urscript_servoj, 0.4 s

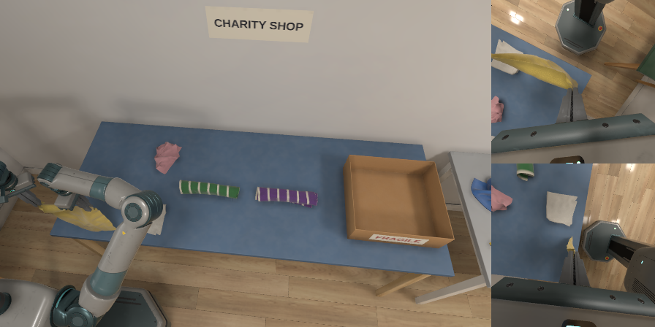R joints 135 31 -100 115 130 -87 -10, 433 -104 1121, 0 0 -100, -100 0 0, 2. L joints 131 33 -95 116 128 -91 117, 434 117 1121, 0 0 -100, -57 82 0, 2. Torso joints 594. Base. Camera 3 -807 2245, 53 7 -85, 10 -99 -2
servoj([2.3494, 0.5416, -1.7416, 2.0134, 2.2726, -1.5236, -0.1715]) # right
rq_move(251) # right
servoj([2.2875, 0.5754, -1.6614, 2.0256, 2.2360, -1.5879, 2.0345]) # left
rq_move(251) # left
set_torso([0.594])
set_base([0.000, 0.000, 0.0000])

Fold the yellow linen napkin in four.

servoj([2.2571, 0.5247, -1.7741, 1.9572, 2.2412, -1.5272, -0.2203]) # right
rq_move(255) # right
servoj([2.2223, 0.5748, -1.6978, 2.0259, 2.1563, -1.5507, 2.0251]) # left
rq_move(249) # left
